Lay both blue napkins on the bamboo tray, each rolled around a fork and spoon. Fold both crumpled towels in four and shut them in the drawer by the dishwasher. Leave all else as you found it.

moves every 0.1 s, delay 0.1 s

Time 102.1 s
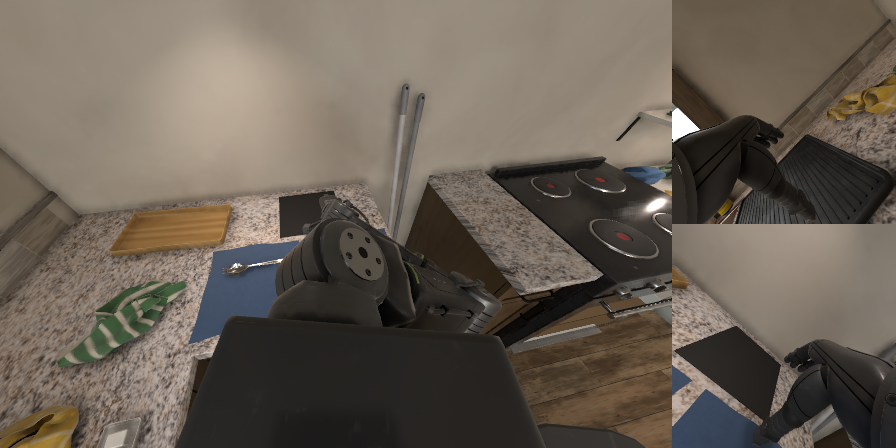C546 R488623377494594534481466592081t512490603i517589604m503590605r489590602l476588586e555601295 L401622179448585504585552494081t513510603i518411604m503410605r489410602l476412586e500610126 E414546

R478500497500495501500 B501501482
R477500496500495500500 B501501481
R477500496500495500500 B501501481
R477500496500495500500 B501501480
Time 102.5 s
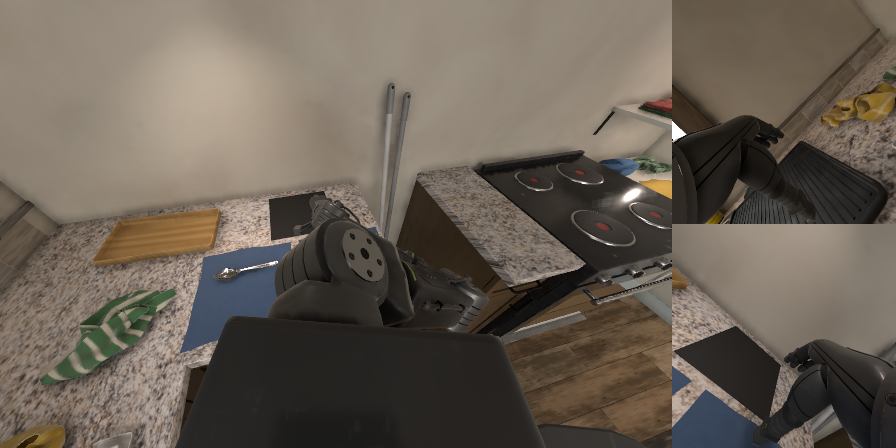C546 R480623376492594533477466591081t512490603i517589604m503590605r489590602l476588586e552603299 L401622179448585504585552494081t513510603i518411604m503410605r489410602l476412586e500610126 E414546

R476499495500495500500e492504515 B501501480
R475500495500495500500e491503515 B501501479
R475499495500495500500e490504515 B501501479
R475500494499495500500e489505514 B501501478
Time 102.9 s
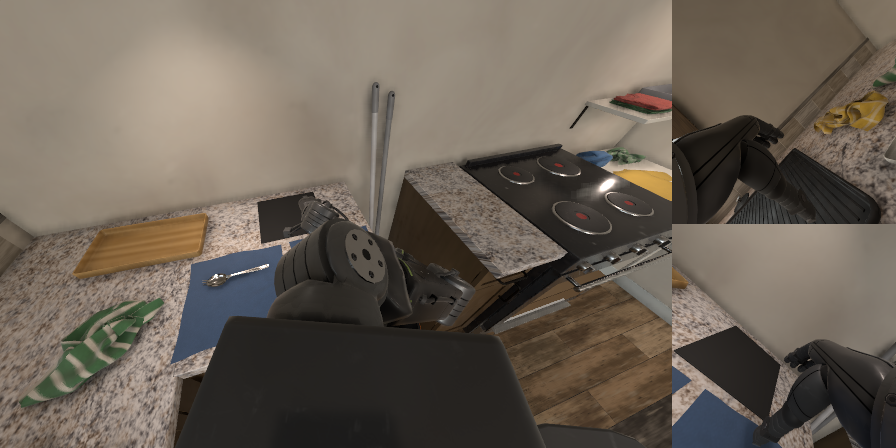C546 R472623375490594533471466589081t512490603i517589604m503590605r489590602l476588586e549604303 L401622179448585504585552494081t513510603i518411604m503410605r489410602l476412586e500609126 E414546

R474500493499494500500 B501501478
R473500493500494501500 B501501477
R473499492500494501500 B501501477
R474499492500494500500 B501502477
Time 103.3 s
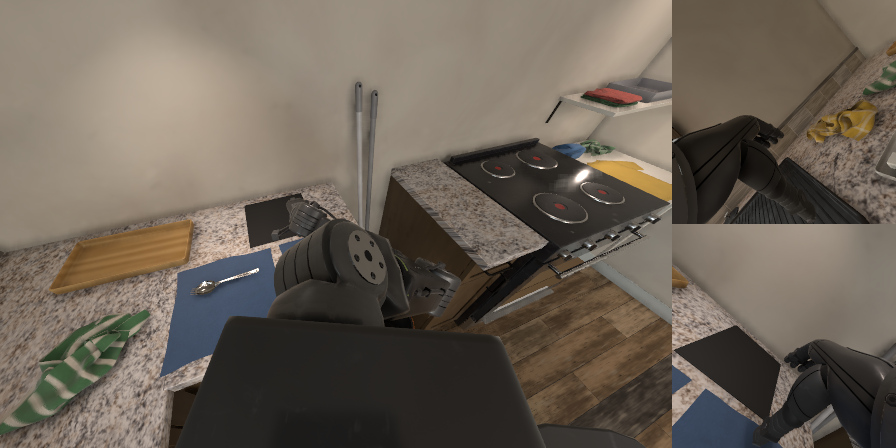C546 R464623373488594532466466588081t512490603i517589604m503590605r489590602l476588586e545606308 L401622179448585504585552494081t513510603i518411604m503410605r489410602l476412586e500609126 E414546

R473500491500494500500 B501502477
R473500490500494500500 B502501476
R473499490500494500500e486504514 B502501475
R472500490500494500500e486503515 B501501475
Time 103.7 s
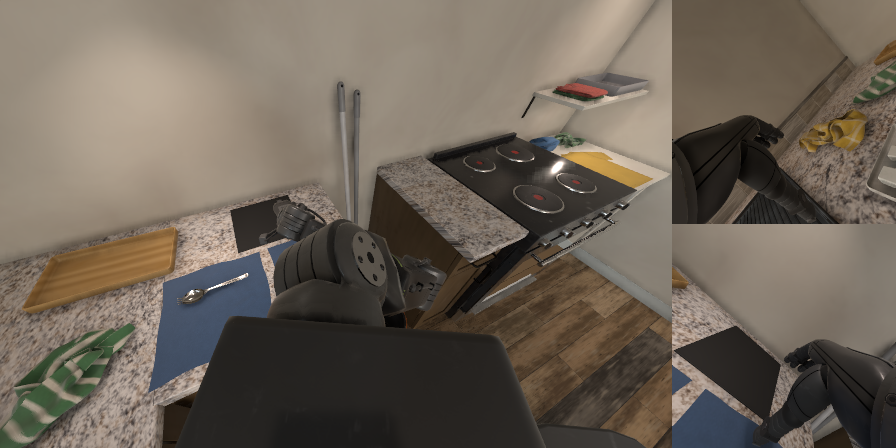C546 R455623370486594531460466585081t512490603i517589604m503590605r489590602l476588586e539609312 L401622179448585504585552494081t513510603i518411604m503410605r489410602l476412586e500609127 E414546

R472500489500493500500 B501502475
R473500488500493501500 B501501475
R473499487500494501500 B501501474
R472499486499494500500 B501501474
